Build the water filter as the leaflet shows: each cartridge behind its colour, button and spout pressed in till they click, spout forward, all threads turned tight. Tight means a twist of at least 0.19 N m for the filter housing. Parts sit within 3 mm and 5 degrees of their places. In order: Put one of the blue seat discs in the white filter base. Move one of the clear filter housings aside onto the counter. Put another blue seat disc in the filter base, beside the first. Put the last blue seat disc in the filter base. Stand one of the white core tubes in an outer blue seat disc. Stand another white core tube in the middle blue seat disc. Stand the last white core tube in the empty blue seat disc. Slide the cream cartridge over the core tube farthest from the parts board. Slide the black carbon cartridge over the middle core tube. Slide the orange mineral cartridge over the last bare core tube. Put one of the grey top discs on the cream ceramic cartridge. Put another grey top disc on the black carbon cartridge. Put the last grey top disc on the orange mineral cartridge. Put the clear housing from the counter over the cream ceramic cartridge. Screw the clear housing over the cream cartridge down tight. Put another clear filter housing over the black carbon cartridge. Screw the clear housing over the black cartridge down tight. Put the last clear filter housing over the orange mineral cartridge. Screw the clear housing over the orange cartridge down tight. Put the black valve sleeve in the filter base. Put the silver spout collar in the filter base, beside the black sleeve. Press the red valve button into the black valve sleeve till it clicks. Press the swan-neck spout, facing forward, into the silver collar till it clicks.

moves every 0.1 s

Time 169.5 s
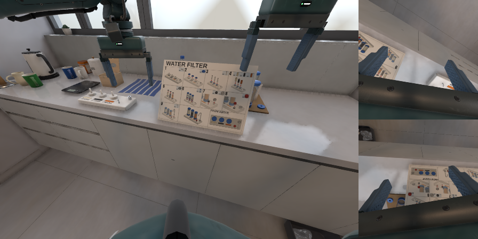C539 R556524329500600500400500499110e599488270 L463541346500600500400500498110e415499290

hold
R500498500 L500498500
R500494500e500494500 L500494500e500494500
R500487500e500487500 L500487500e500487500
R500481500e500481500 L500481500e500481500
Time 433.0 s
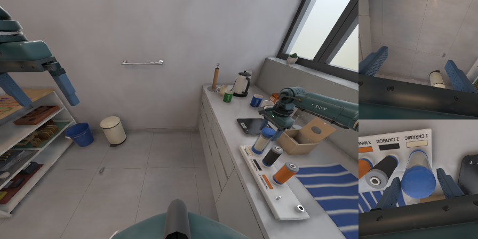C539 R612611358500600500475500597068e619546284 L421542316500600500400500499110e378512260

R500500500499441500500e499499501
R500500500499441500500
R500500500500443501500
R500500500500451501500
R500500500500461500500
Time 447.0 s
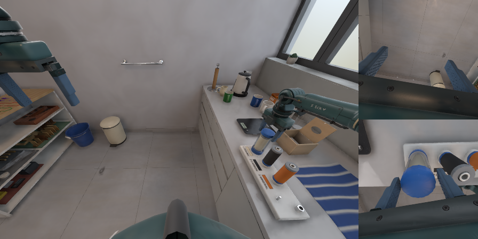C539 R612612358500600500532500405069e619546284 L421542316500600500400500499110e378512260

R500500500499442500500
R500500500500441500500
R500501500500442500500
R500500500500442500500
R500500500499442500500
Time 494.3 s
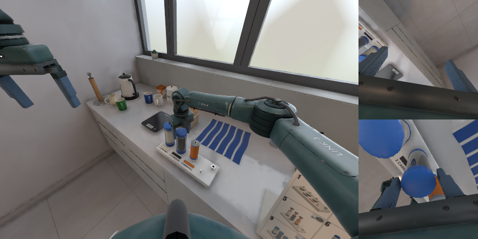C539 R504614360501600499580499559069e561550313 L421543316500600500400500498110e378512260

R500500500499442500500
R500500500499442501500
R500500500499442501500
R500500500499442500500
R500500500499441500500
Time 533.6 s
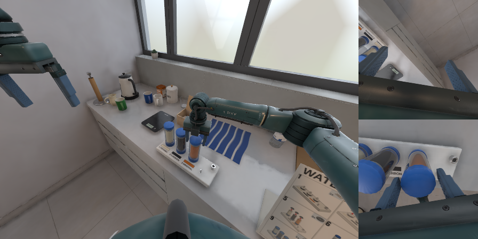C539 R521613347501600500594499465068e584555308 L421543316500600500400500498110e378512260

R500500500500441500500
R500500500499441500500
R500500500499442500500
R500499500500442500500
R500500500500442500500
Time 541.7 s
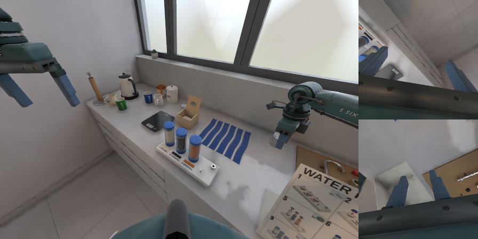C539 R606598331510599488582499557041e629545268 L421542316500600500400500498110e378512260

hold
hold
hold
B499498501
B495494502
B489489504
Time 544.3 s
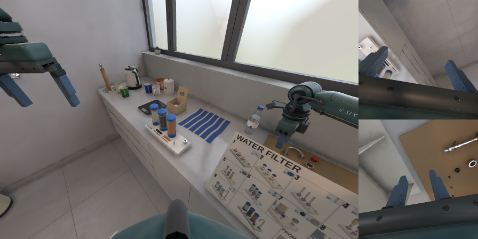C539 R606598331510599488582498557041e629545268 L421543316500600500400500498110e378512260

hold
hold
hold
R505503499
R511506498499499500500
R522512496499498499500
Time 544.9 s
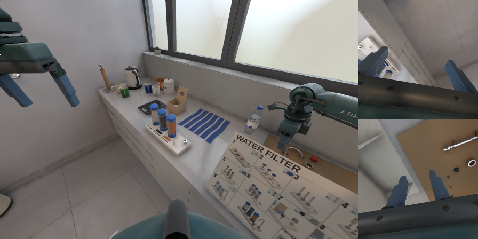C539 R608600331510599488582499557041e629546268 L421542316500600500400500498110e378512260

R531518495499497499500
R541524493498497499500
R547526493498497499500
R549528492498496499500
R549528492498496498500
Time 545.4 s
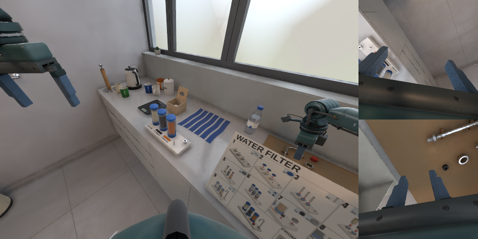C539 R631613327513598485578500563041e631548262 L421542316500600500400500499110e378512260

R549528492498496498500
R549527493498496498500
R548528493498496498500
R546528493498496498500
R539527494499497499500
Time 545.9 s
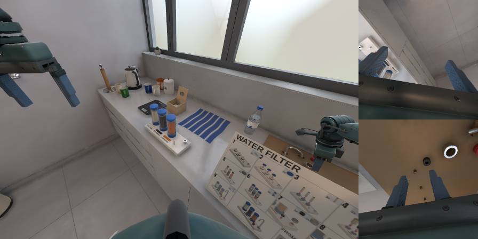C539 R656628323517597482574500568041e631552263 L421542316500600500400500499110e378512260

R531524496499498499500
R519518498
R510513499500499499500
hold
hold
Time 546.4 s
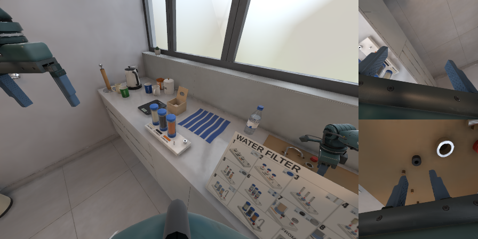C539 R663635322518597481572500569041e629556267 L421542316500600500400500498110e378512260

hold
R500500500
R500501500
R500503500
R500506500
R500512500
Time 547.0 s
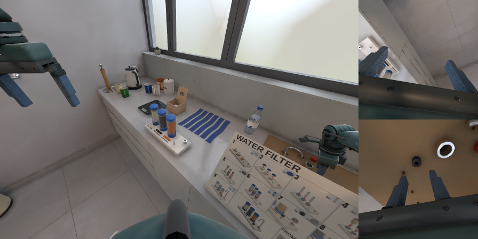C539 R663637322518597481572500569041e628556267 L421542316500600500400500498110e378512260

R500518500
R500522499
R500523499
R500520500
R500515500
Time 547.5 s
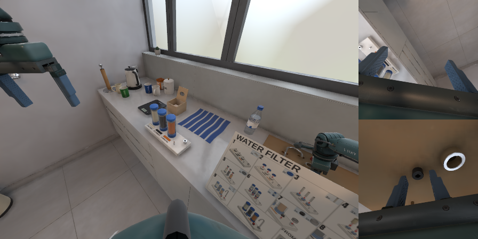C539 R663647322518597481572500569041e626561270 L421542316500600500400500499110e378512260

R500509500
R500505500
hold
hold
R500500500500500500468
hold
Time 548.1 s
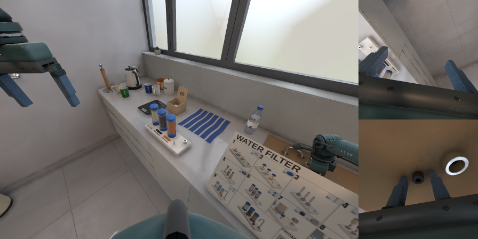C539 R663649322518597481572500569041e625563271 L421542316500600500400500498110e378512260

hold
hold
hold
hold
hold
hold
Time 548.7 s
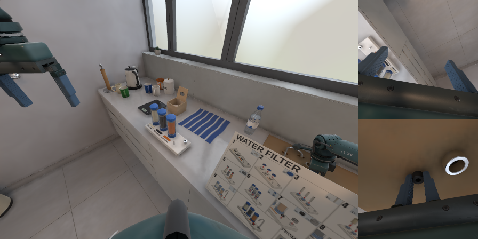C539 R663649322518597481572500569020e625563271 L421542316500600500400500498110e378512260

R499495501500499500500
R496489501500498500500
R489482503500496500500e508484492
R481476505500492500500
R471471509500488501500
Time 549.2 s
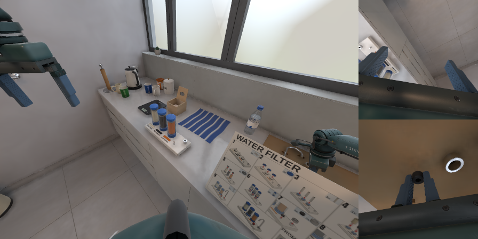C539 R657641324520597483566500575020e628557268 L421542316500600500400500498110e378512260

R463469511500485501500
R458468513500483500500
R457468513499483500500
R456469513499483500500
R456469513499482501500
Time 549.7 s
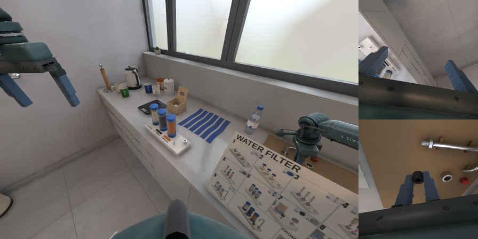C539 R636624331524596490540500592020e630551264 L421542316500600500400500498110e378512260

R456469513500482501500
R456469513500482501500
R456470514500483500500
R456470514499483500500
R455470514499482500500
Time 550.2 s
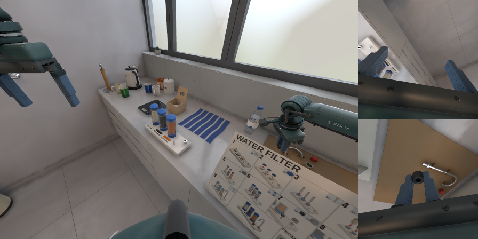C539 R615609337526597497512500599020e628548269 L421542316500600500400500499110e378512260

R455469513500482500500e491489519
R455470513500482500500
R454472514500481501500
R453474514500481501500
R453475514500481500500
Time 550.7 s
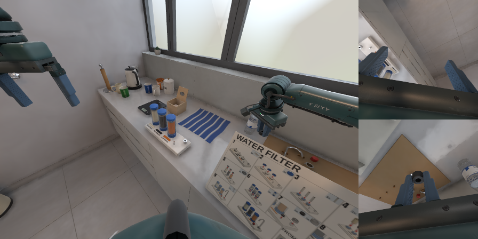C539 R589593344525597507475500597020e622543280 L421542316500600500400500499110e378512260

R452475514500481500500
R452475514500481500500
R452478514500481500500
R452484514500481500500
R453496514500482501500
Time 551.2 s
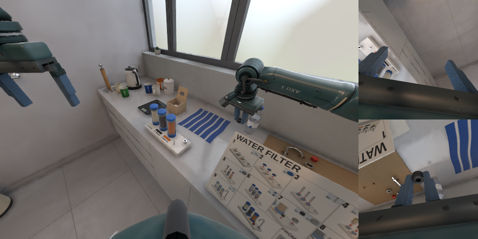C539 R564582352522596515444500583020e610539293 L421542316500600500400500498110e378512260

R455508514500482501500
R456520513500482500500
R456528512500482500500
R456532512500483500500
R456533512500483501500
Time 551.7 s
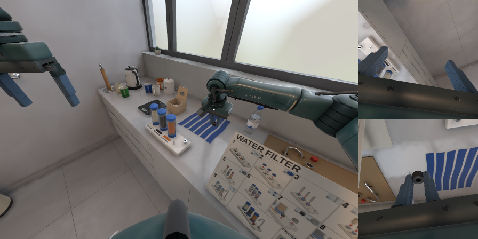C539 R541594358516597520421501561020e595543304 L421542316500600500400500498110e378512260

R456533512501483500500
R456533512501482500500
R456533512501482501500
R456533512500482501500
R456533512500483500500
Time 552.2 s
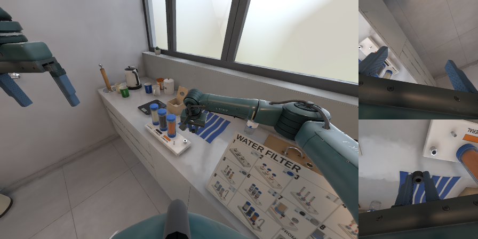C539 R518611364509597524406500533020e578551310 L421542316500600500400500498110e378512260

R456533512501483500500
R457533512501483500500
R459533511500483501500
R464531510500486501500
R472528508501489500500
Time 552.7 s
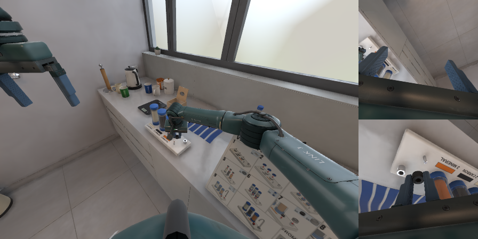C539 R497628370502597525400500506020e556560311 L421542316500600500400500498110e378512260

R483521505501493500500
R492513503501496500500
R498506502
hold
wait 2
R501500500
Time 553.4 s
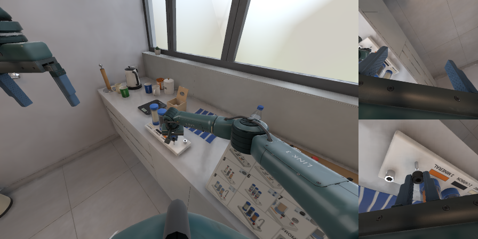C539 R493633371500597526400500501020e550563310 L421542316500600500400500499110e378512260

R501501500
R500502500
R500503500499500501500
R500504500
R501505500
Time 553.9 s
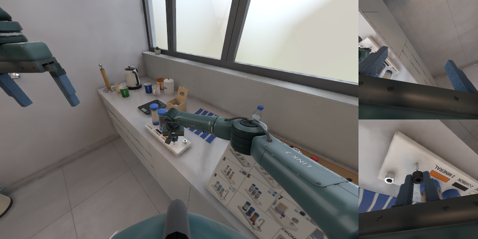C539 R494634371499597525400499501020e550564310 L421542316500600500400500498110e378512260

R500506500
R500506500
R500505500
R501505500
R500506500
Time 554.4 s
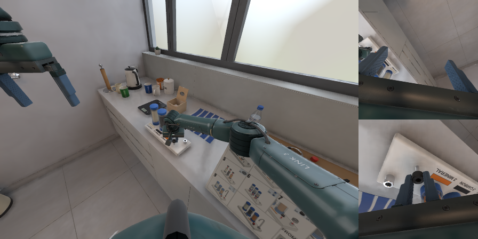C539 R494637371499597525400499501020e549565309 L421542316500600500400500498110e378512260

R500506500
R500506500
R500506500
R500506500
R500505500
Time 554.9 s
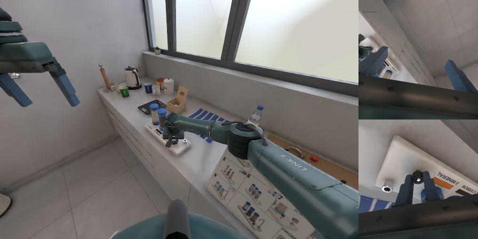C539 R494641371499597525400499501020e548567309 L421542316500600500400500498110e378512260

R500505500
R500506500
R500506500
R500505500
R500503500
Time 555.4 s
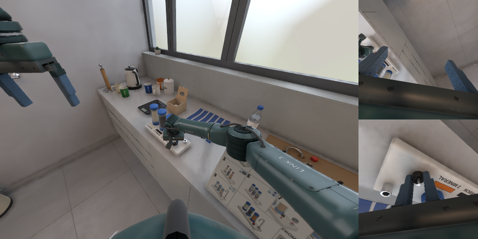C539 R494643371499597525400499501020e547568308 L421542316500600500400500498110e378512260

R500502500
hold
hold
R500502500500500500515
hold
R500501500
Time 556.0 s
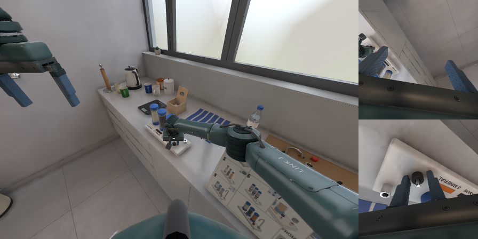C539 R493644371499597526400499501035e546569308 L421542316500600500400500499110e378512260

hold
R501497500
R502492500
R505483499500501500500
R511474498500502500500
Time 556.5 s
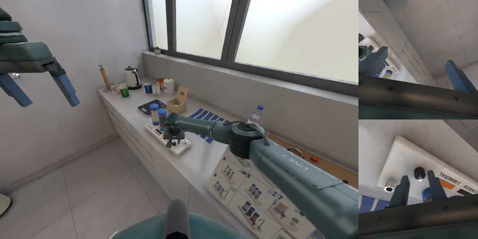C539 R495639371500597526400499502035e549567309 L421542316500600500400500498110e378512260

R520466497500503500500
R530462495499504500500
R538462493499505500500
R543464492500505500500
R544466492500506500500
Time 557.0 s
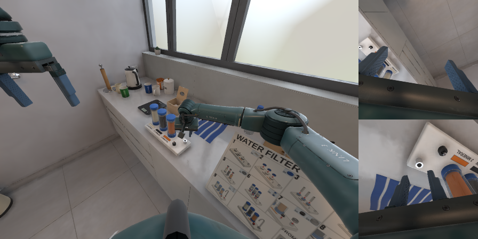C539 R510622368501597526400499508035e570556311 L421542316500600500400500499110e378512260

R545467492499506500500
R545467492499506500519
R546467492499506500500
R546468492499506500500
R547471492500506499500
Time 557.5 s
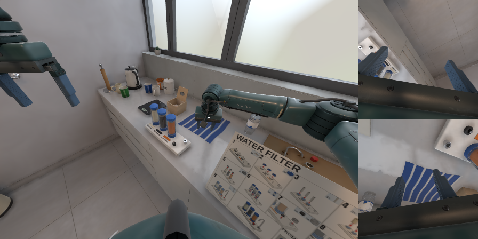C539 R536603363504597525402499520054e592547305 L421542316500600500400500498110e378512260

R548476491500506499500
R550482490500507500500
R553490490499507500500
R555497490499507500500
R556501490499507499500
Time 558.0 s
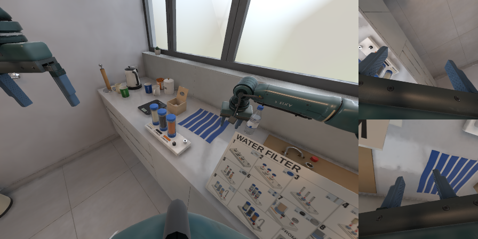C539 R563597358507597524405499532054e611544293 L421542316500600500400500498110e378512260

R556502489500507499500
R556503489500507500500
R556504489500508500500
R555505490500508500500
R555505490500507499500
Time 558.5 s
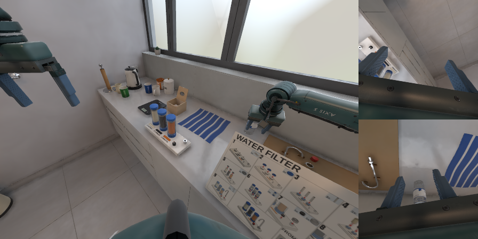C539 R592599352511597523410499544054e624545277 L421542316500600500400500498110e378512260

R555507490500507499500
R554511490500507500500
R553515490500507500500e511500477
R551519490500507500500e509500479
R551522490500507499500
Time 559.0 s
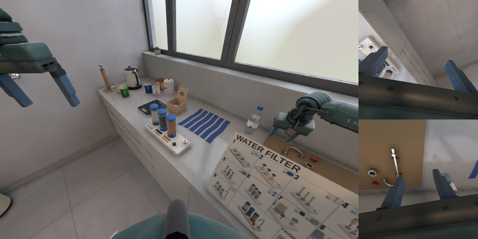C539 R620606347513597522416499555054e631546264 L421542316500600500400500498110e378512260

R551524489499506499500
R551523490500506500500
R551523490500507500500
R550523490500507499500
R550523490500507499500
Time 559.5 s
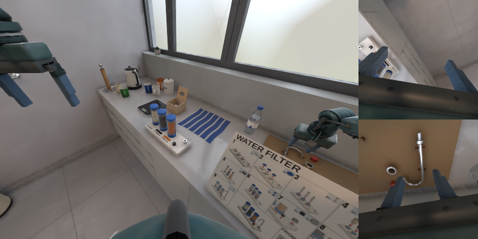C539 R646618342517597519423500564054e633548258 L421542316500600500400500498110e378512260

R550524490500506500500
R550524490500506500500
R545524491501506499500
R537522493501505499500
R526519495500503499500
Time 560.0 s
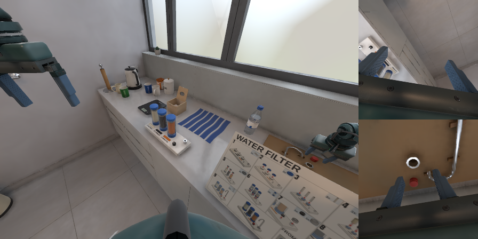C539 R669631337518597518430500572054e631553262 L421542316500600500400500499110e378512260

R514514498500502500500
R506509499
hold
hold
hold
hold
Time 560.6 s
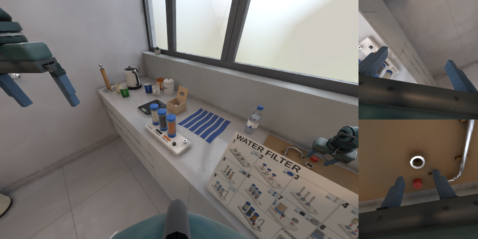C539 R671634337519597518431500572054e630555264 L421542316500600500400500498110e378512260

R500503501
R500507501
R499513501
R499518501
R500522501
